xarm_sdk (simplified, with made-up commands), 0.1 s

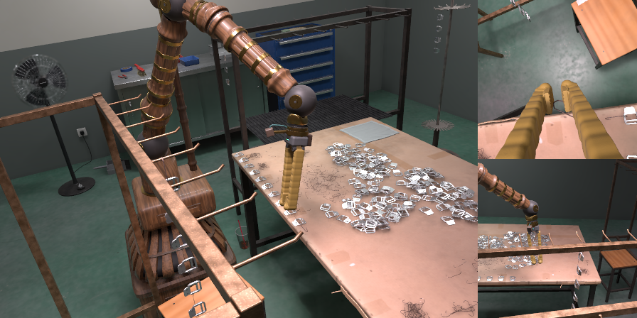R 778 326 942, 14 -26 -96, -99 4 -16, 14. Camera 1716 -97 1625, -86 25 -45, 34 93 -12
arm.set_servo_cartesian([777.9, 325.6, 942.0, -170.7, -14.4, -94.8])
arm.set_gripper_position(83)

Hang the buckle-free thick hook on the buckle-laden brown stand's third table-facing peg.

arm.set_servo_cartesian([761.5, 306.3, 988.1, -166.7, -20.4, -99.0])
arm.set_gripper_position(54)
